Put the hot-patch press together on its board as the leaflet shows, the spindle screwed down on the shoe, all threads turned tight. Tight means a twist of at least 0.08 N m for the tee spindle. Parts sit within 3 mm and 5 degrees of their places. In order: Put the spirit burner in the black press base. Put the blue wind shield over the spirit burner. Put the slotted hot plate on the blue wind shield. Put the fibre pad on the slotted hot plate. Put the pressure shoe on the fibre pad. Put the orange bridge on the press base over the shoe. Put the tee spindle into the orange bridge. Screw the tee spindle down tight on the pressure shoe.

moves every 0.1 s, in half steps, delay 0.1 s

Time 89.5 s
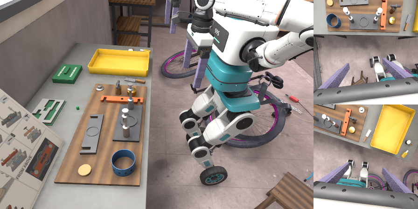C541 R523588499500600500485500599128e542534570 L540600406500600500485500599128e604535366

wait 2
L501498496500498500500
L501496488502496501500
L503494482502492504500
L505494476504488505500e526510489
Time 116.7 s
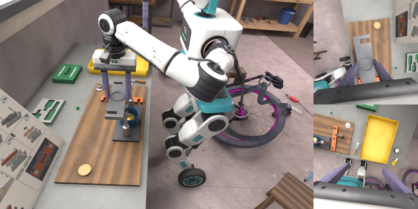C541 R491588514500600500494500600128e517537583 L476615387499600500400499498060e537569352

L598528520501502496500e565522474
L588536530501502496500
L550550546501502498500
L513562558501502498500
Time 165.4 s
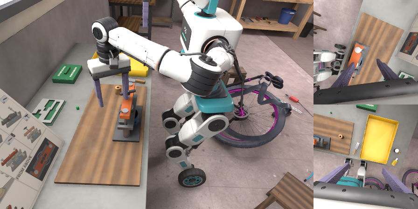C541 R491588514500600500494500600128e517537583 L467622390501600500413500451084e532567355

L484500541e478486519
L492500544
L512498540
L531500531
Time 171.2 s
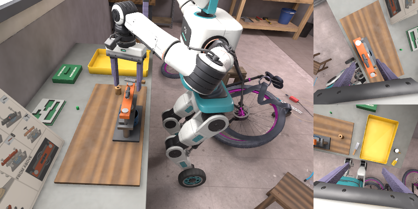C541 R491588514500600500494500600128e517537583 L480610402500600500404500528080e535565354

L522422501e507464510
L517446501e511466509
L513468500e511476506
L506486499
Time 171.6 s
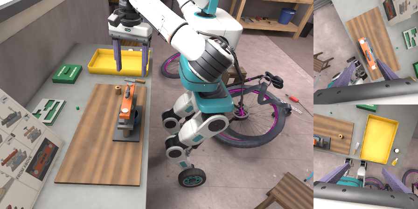C541 R491588514500600500494500600128e517537582 L484596402500600500404500528084e537557356

hold
L500500500
hold
hold
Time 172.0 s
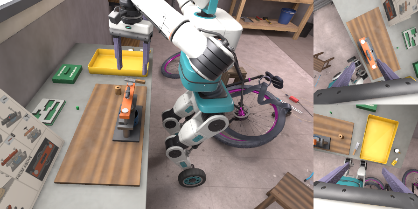C541 R491588514500600500494500600128e517537583 L485594402500600500404500528084e537556356

hold
hold
hold
hold
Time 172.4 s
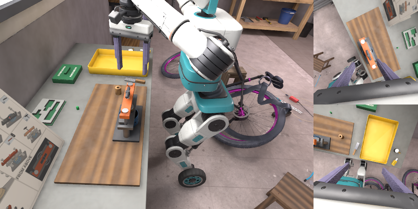C541 R491588514500600500494500600128e517537583 L485594402500600500404500528084e537556356

hold
hold
hold
hold
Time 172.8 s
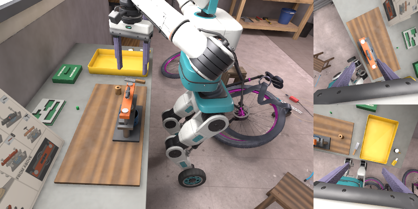C541 R491588514500600500494500600128e517537583 L485594402500600500404500528084e537556356

done
